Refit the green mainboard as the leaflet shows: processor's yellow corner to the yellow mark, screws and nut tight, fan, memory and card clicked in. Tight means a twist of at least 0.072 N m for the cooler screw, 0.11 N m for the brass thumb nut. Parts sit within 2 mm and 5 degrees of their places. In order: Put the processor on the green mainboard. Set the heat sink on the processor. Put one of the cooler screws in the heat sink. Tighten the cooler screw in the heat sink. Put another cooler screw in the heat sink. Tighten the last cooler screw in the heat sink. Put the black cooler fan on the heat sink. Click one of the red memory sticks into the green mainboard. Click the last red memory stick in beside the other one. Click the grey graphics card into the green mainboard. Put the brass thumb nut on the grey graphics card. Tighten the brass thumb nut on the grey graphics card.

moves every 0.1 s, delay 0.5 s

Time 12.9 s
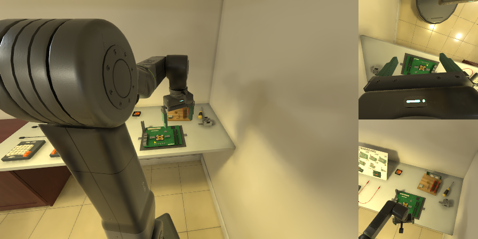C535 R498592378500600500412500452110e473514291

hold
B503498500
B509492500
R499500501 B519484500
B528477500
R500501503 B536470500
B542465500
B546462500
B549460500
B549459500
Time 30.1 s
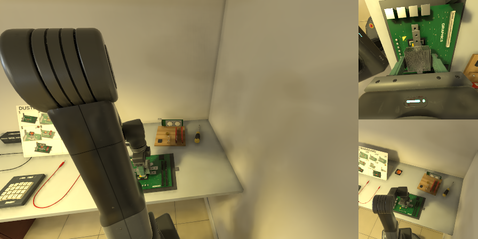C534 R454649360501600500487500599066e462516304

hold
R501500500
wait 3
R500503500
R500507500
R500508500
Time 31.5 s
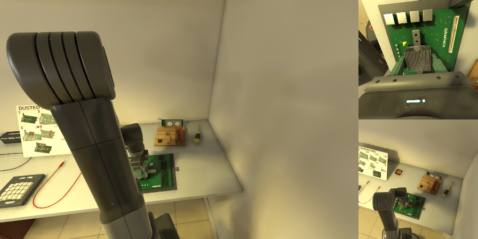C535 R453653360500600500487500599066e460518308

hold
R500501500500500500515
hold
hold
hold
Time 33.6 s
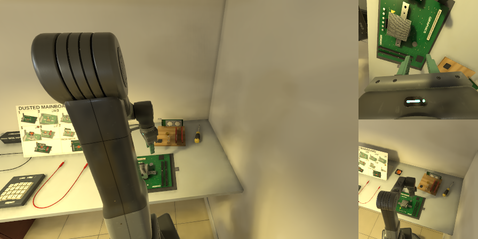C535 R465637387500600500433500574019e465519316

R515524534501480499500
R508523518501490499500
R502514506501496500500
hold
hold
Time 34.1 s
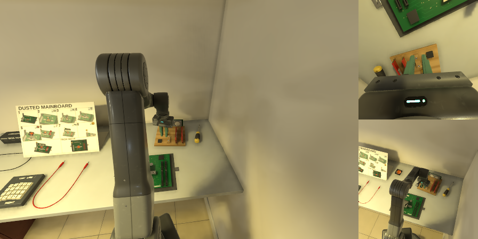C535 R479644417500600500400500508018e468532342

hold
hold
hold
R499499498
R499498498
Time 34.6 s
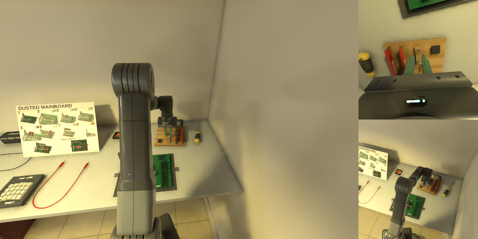C535 R481650422500600500400500499018e468536348

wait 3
R500507498
R500515498
R500517499
R499514499
R499510499
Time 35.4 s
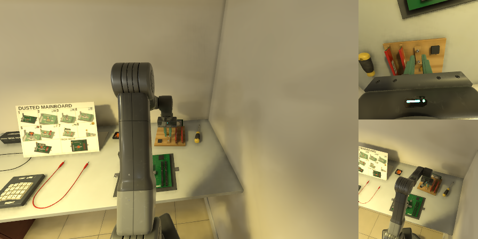C535 R480650422500600500400500499018e468536348

R500507498
R500503499
R500501499
hold
R500499499500500500482
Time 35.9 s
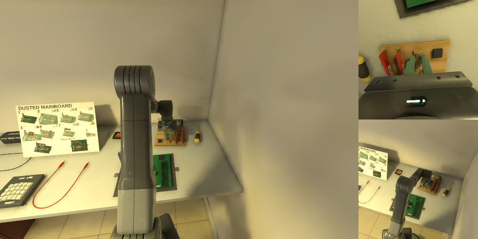C535 R480658422500600500400500499018e468539352

hold
hold
hold
hold
hold
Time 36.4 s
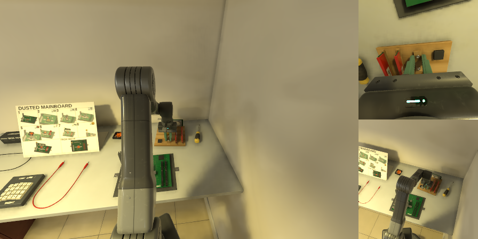C535 R481659422500600500400500499018e468540353

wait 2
R499492499
R496485498500499500500
R483480495500492500500
R466480492500482500500
R452484487500470499500
R445489482500460500500
R446494477500453500500
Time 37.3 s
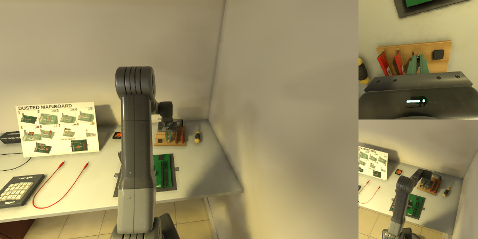C535 R480657422500600500400500499008e468538351

R452496474500449500500
R460498471500448500500
R467499468499448501500
R473499465499447501500
R477499463500447500500
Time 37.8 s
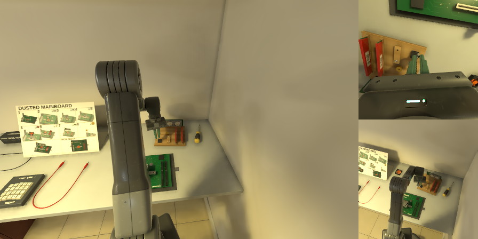C535 R458649416500600500414500449008e457533341

R482499458500447500500
R487499454500447500500
R494499448500448500500
R499500443499449500500
R504501442499456500500
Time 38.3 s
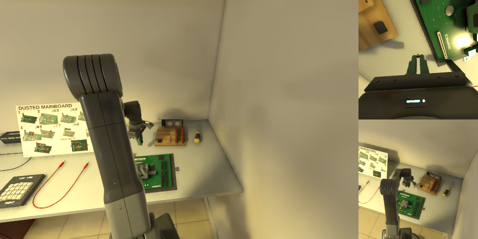C535 R439649399500600500496500400008e451527330

R508503445499464500500
R508507459500476501500
R506509476500488501500
R503507490499495500500
hold
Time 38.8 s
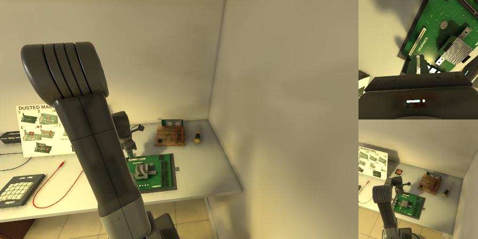C535 R435649371501600500580500440008e453519311

hold
hold
hold
hold
R501500500
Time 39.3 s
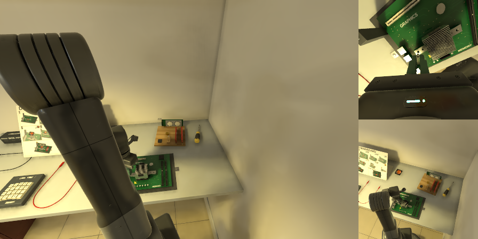C535 R438652356500600500595500469008e455518306

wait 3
R500504500
R501507500
R501507500
R500505500
R500504499
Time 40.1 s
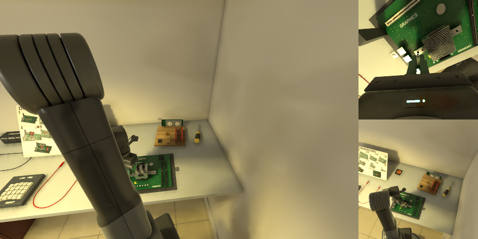C535 R438652356500600500595500468008e455518306

R500504499
hold
hold
hold
R501501500
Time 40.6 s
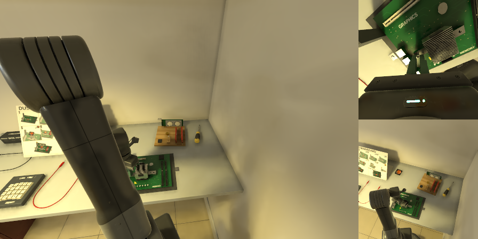C535 R438656356500600500595500468008e453519309

R501502500
R500502499
R500502499
hold
hold
R499502500500525500500
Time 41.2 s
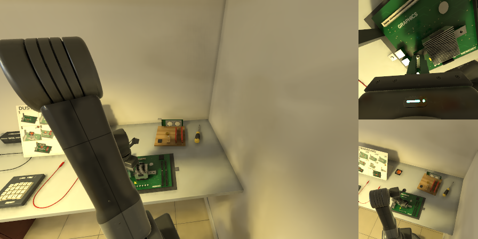C535 R438657357500600500595500468008e452519310

R498502501500550500500
R498502502500559500500
R498502502500560500500
R499502503500560500500
R500502503500559501500
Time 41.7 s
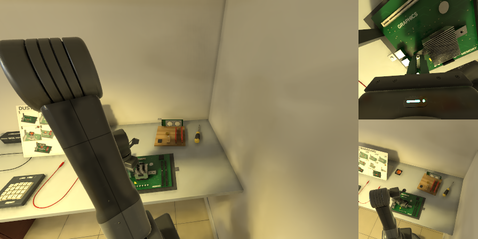C534 R438657357500600500589500455008e452519310

R500502503500559501500
R501502503500560500500
R502502503500560500500
R502502502500556500510
R502501501500535500505
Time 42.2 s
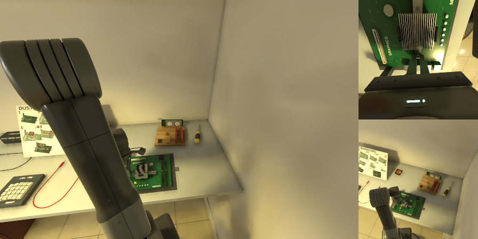C535 R437657358500600500499500400008e451520311

R501501500500513500500
R500501500
hold
hold
R500500499500496500500
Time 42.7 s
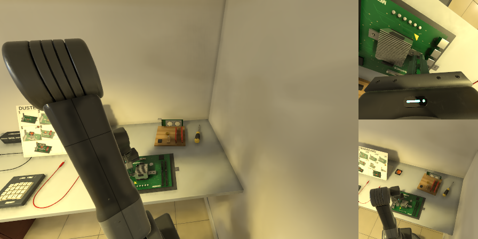C535 R438657359500600500418500443018e451520312

R500500498500475500500
R499500497500453500500
R498500497500443500500
R499500497500441500500
R500500497500441500500
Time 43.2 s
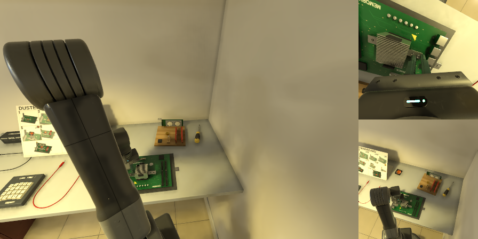C535 R438657359500600500418500443013e451520313

R500500496500441500500
R501500496500441500500
R502499497500441500500
R503500498500441500500
R503500498500445500494
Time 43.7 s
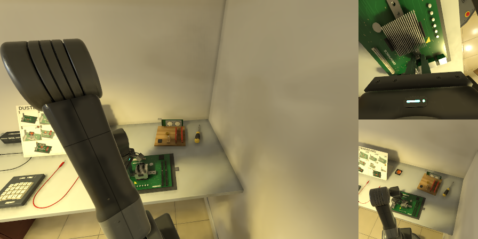C535 R437658358500600500504500400013e451520312

R502500498500465500500
hold
hold
R500499500500504500500
R499499500500525500497
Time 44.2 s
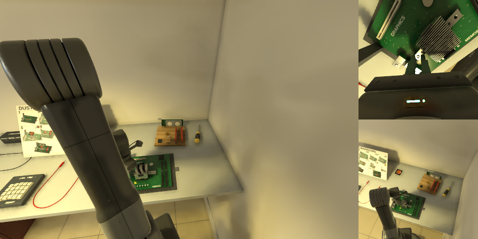C535 R438658357500600500591500458013e452520311

R498499501500547500500
R498499502500557500500
R498499502500559500500
R499499503500559500500
R500499503501559500500
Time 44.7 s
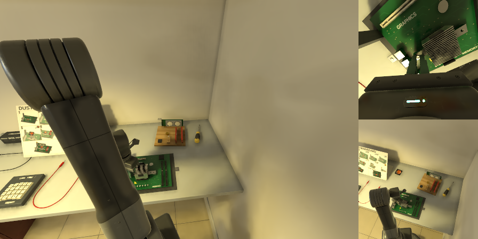C535 R438658357500600500588500453008e452520311

R500499503501559500500
R501499503500559500500
R502499503500560500500
R502499502500556500505
R502499501500534500500
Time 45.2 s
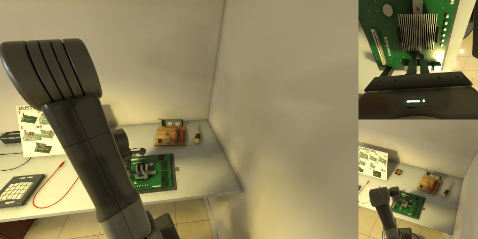C535 R437658358500600500499500400008e451520312

R501499500500512500500
hold
R500500499500496500500
R499500499500475500500
R498500498500453500500
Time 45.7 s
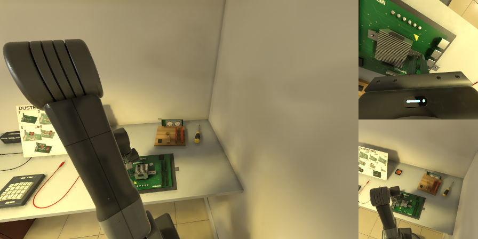C535 R438658359500600500417500444013e451520313

R499500497500442500500
R499500496500441500500
R500500496500441500500
R500499496500441500500
R501500496500441500500
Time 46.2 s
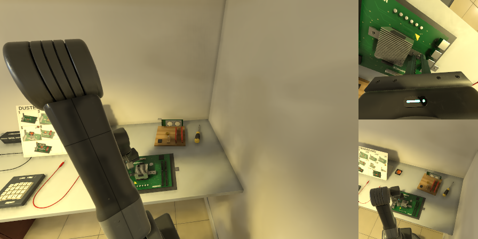C535 R437658359500600500441500419013e451520312

R502500497500441500500
R503500498500441500500
R503500498500445500494
R502499498500465500500
hold
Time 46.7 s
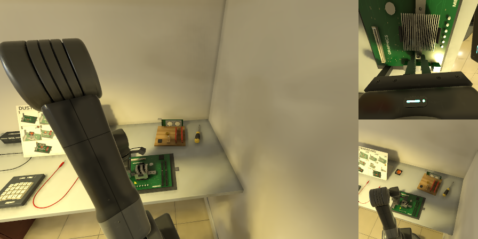C535 R437658357500600500547500412013e451520311

hold
hold
hold
R500500500500500500497
hold
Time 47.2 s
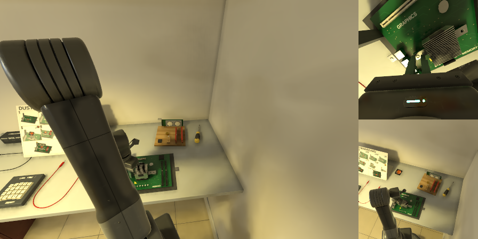C535 R438657356500600500595500468009e452520311

hold
R499500500500525500500
R498500501500550500500
R498500502500558500500
R499500502500558500500
R499500503501559500500
R500500503501560500500
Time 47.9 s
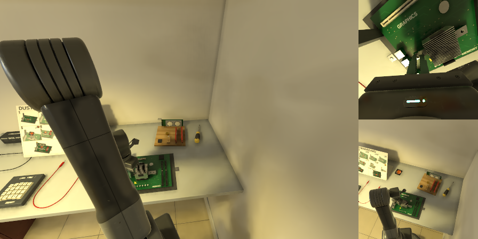C535 R438657357500600500593500463008e452520311

R501500503500559500500
R501500503500559500500
R502500502500559500500
R502500502501555500505
R502500501501534500500
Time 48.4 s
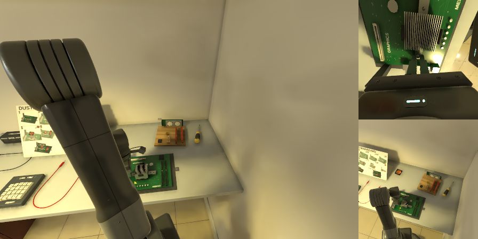C535 R437658358500600500510500400008e451520312

R501500500500512500500
hold
hold
hold
R500500499500496500500
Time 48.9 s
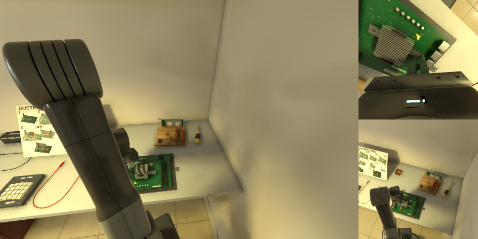C535 R438658359500600500419500442008e451520312

R499500499500475500500
R499499498500453500500
R499499497500443500500
R499500496500441500500
R499500496500441500500
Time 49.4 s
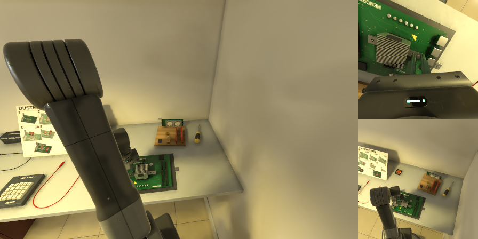C535 R438658359500600500418500443013e451520313

R500500496500441500500
R501500497500441500500
R502500497500441500500
R503500497500441500500
R504499497500445500494
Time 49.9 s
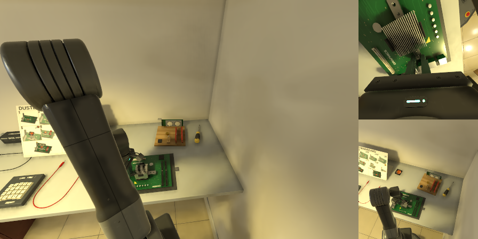C535 R437658358500600500504500400013e451520312

R503499499500466500500
R501500500500488500500
hold
hold
hold
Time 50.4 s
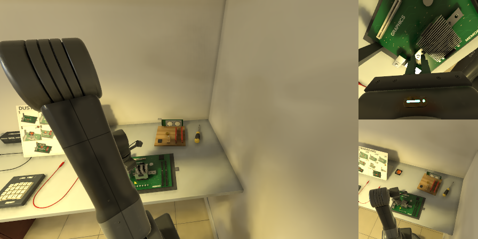C535 R438658356500600500591500458013e452520311

R500500499500504500497
R499500500500525500500
R498500501500547500500
R498500502500557500500
R498500502500559500500
R499500503500559500500
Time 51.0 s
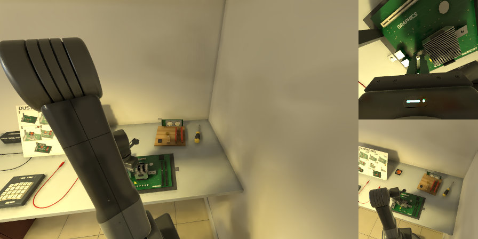C535 R438657357500600500594500467008e452520311

R500500503500559500500
R500500503500559500500
R501500503501559500500
R502500503501559500500
R502500502500555500505
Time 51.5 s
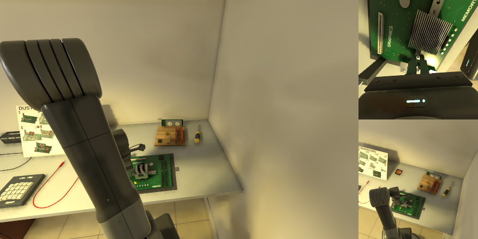C535 R437657357500600500532500405008e451520311

R501500501500534500500
R501500500501512500500
hold
R500499499500496500500
R499500499500475500500
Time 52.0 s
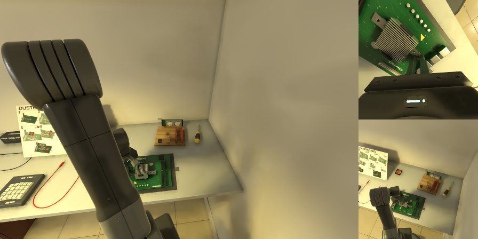C535 R438658359500600500429500429008e451520313

R498500498500453500500
R499500497500443500500
R500500496500441500500
R500500496500441500500
R500500496500441500500
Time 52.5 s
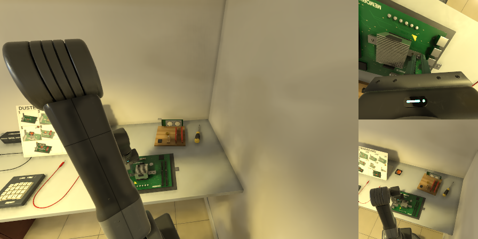C535 R438657359500600500420500439013e451520312

R501500497500441500500
R502500497500441500500
R503500497500441500500
R503500498500445500494
R503500499500465500500
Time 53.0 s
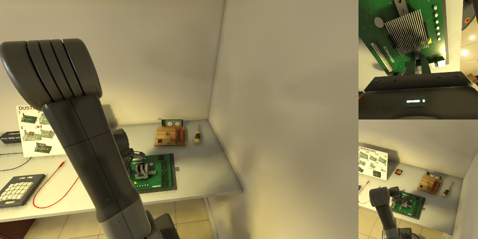C535 R437658358500600500515500401013e451520311

hold
hold
hold
hold
R500500500500500500497
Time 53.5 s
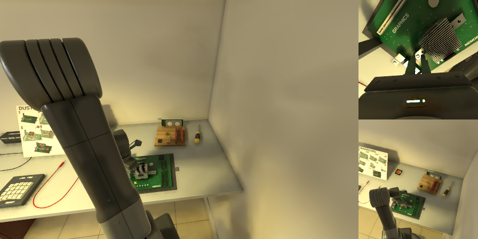C535 R438658357500600500593500463013e452520311

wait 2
R499500501500525500500
R498500501500549500500
R498500502501558500500
R499500503500559500500
R499499503500560500500
R500499503500560500500
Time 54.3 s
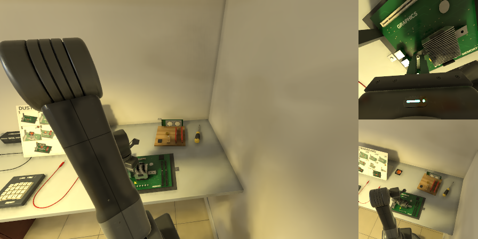C534 R438658357500600500589500454008e452520311

R501499503500559500500
R501499503500559500500
R502499502500559500500
R502499502500555500505
R502499501500534500500
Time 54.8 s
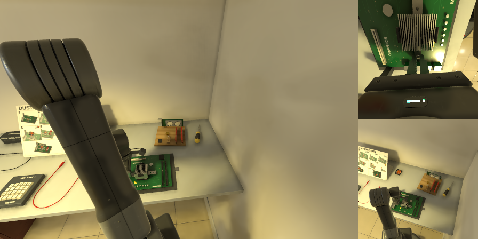C535 R437658358500600500498500400008e451520312

R501499500500512500500
hold
hold
hold
R500500499500496500500
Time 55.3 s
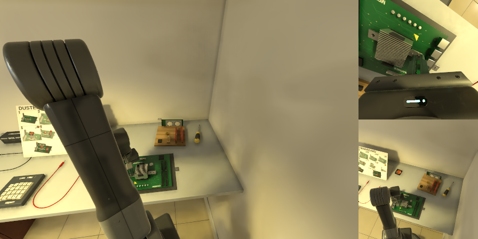C535 R438658359500600500417500444008e451520313

R499500498500475500500
R499500498500453500500
R499500497500443500500
R499500496500441500500
R499499496500441500500
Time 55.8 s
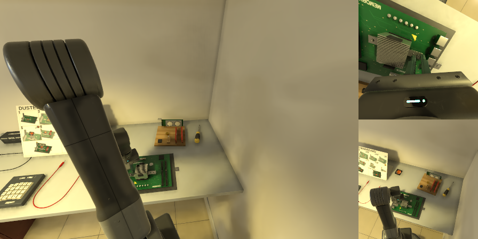C535 R438657359500600500418500443013e451520313

R500500497500441500500
R501500497500441500500
R502500497500441500500
R503500497500441500500
R503499497500445500494
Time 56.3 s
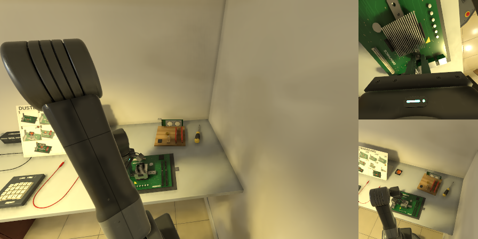C535 R437658358500600500504500400013e451520312

R502499498500466500500
R501500499500488500500
hold
R500500500
hold
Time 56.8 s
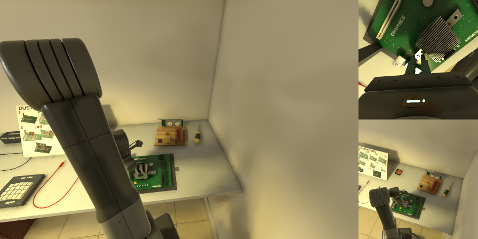C535 R438657357500600500591500458013e452520311

R500500500500504500497
R499500501500525500500
R498500501500547500500
R498500502500557500500
R499500503501559500500
R499500503501559500500
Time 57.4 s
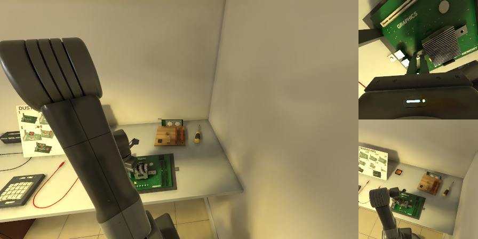C535 R438657356500600500594500467008e452520311

R500500503500559500500
R501500503500559500500
R502500503500559500500
R502500502500559500500
R503500502501555500505
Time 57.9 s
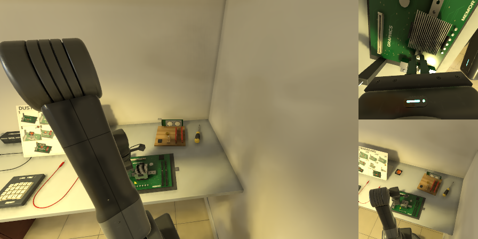C535 R437658358500600500532500405008e451520311

R502500501501534500500
R501500500500512500500
hold
R500500499500496500500
R499500498500475500500
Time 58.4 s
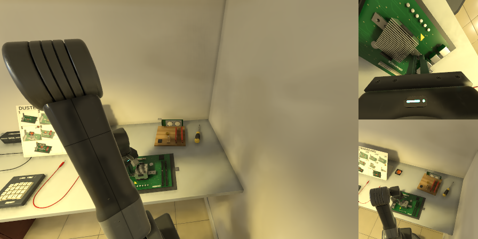C535 R438658359500600500429500430008e451520312

R498499498500453500500
R498500497500443500500
R499500497500441500500
R500500496500440500500
R501499496500441500500
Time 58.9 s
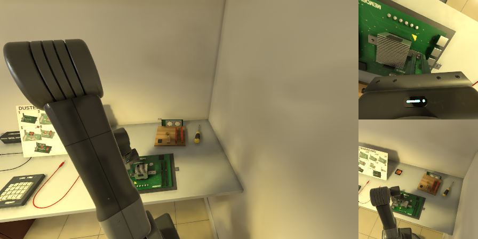C535 R438658359500600500420500440013e451520312

R501500497500441500500
R502500497500441500500
R503500497500441500500
R503500498500445500494
R502499499500466500500
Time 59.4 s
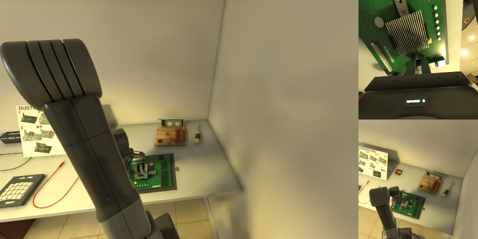C535 R437658358500600500516500401013e451520311

R501500499500488500500
hold
hold
R500500499500500500497
hold
